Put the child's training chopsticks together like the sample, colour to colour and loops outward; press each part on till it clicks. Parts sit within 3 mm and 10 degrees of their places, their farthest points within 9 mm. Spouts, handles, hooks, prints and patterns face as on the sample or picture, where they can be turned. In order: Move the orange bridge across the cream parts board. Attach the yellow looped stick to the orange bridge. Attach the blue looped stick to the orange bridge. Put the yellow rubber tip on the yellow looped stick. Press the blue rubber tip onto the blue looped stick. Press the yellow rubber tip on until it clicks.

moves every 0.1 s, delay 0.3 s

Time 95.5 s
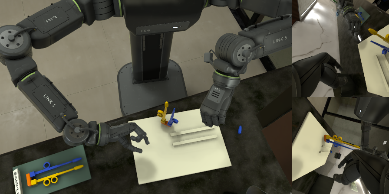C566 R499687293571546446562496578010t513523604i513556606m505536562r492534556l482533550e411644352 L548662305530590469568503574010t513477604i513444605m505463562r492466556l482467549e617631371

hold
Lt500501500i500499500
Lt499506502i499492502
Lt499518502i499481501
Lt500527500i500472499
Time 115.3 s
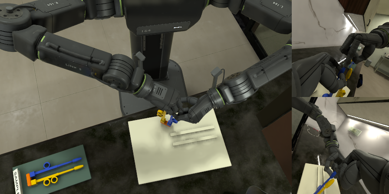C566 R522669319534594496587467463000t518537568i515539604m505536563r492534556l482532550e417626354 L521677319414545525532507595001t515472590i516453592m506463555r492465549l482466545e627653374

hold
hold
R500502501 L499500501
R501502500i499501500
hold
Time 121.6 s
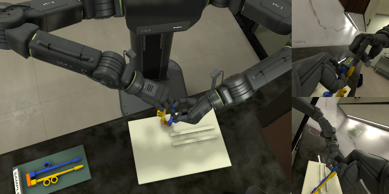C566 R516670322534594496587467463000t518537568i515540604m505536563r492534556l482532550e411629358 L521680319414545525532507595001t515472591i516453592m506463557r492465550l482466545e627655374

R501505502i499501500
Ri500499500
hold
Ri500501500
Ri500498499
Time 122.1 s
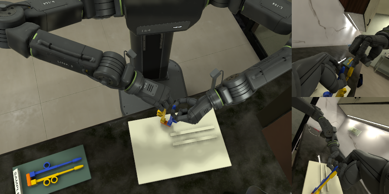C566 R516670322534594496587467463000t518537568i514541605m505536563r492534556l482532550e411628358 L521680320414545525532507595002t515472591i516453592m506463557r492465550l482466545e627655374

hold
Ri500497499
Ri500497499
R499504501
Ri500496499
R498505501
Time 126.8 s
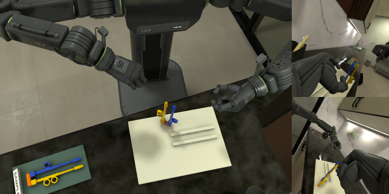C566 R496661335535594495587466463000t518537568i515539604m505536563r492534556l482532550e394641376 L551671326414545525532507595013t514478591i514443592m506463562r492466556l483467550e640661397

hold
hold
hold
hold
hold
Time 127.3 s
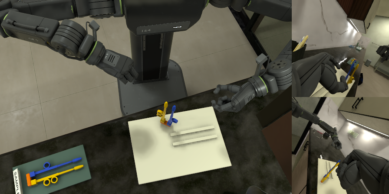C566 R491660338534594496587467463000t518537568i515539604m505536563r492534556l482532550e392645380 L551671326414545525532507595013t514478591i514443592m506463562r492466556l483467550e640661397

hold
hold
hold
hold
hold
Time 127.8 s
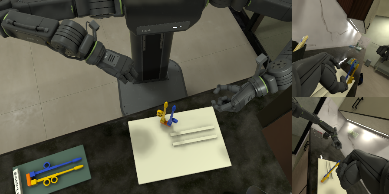C566 R491660338534594496587467463000t518537568i515539604m505536563r492534556l482532550e392645380 L551671326414545525532507595013t514478591i514443592m506463562r492466556l483467550e640661397

hold
hold
hold
hold
hold
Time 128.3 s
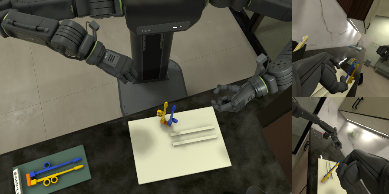C566 R491660338534594496587467463000t518537568i515539604m505536563r492534556l482532550e392645380 L551671326414545525532507595013t514478591i514443592m506463562r492466556l483467550e640661397

done
